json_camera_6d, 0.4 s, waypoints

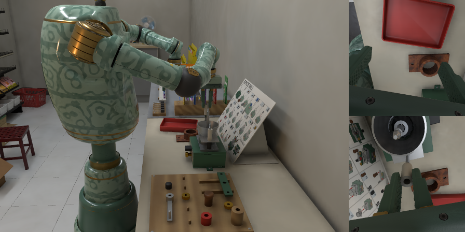R 135 -49 1252, 1 94 35, -100 2 -4, 17. L 0 -136 1511, 0 94 34, 98 7 -20, 98. Base. Camera 1431, 0 -94 -34
{"right": {"position": [0.135, -0.049, 1.252], "rotation": [0.042, 0.348, -0.937, -0.999, 0.022, -0.036], "gripper": 0.017}, "left": {"position": [0.000, -0.136, 1.511], "rotation": [0.212, -0.336, 0.918, 0.977, 0.073, -0.199], "gripper": 0.098}, "base": [0.000, 0.000, 0.000]}

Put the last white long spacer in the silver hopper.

{"right": {"position": [0.134, -0.037, 1.257], "rotation": [0.042, 0.348, -0.937, -0.999, 0.022, -0.037], "gripper": 0.000}, "left": {"position": [0.000, -0.136, 1.511], "rotation": [0.212, -0.336, 0.918, 0.977, 0.073, -0.199], "gripper": 0.098}, "base": [0.000, 0.000, 0.000]}
